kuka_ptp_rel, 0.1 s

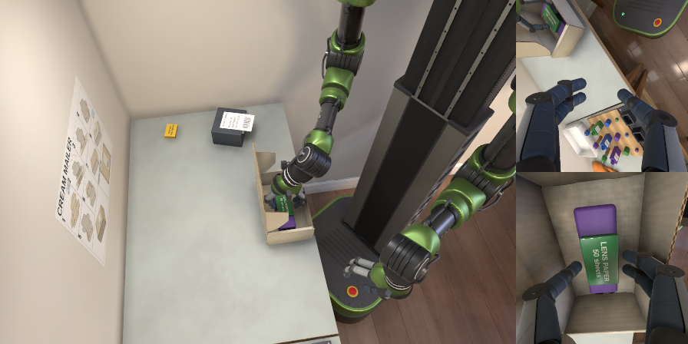R joints -31 -25 106 -39 -65 -106, 319 -152 50, 0 0 -100, -85 52 0, 58, tips 0 -38 145, 12 37 146, -12 37 146. L joints 2 -13 122 -11 -110 -83, 378 183 192, 11 -49 -87, -19 85 -50, 45, tips 0 31 145, 12 -30 147, -12 -31 147. Torso joints 780. Base. Camera 767 272 1180, -34 -42 -84, -76 64 -1

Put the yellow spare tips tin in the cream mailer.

R: PTP_REL {A1 0.30, A2 -0.45, A3 2.47, A4 0.58, A5 -1.40, A6 -1.60}
R: GRIP(58.7)
L: GRIP(44.7)
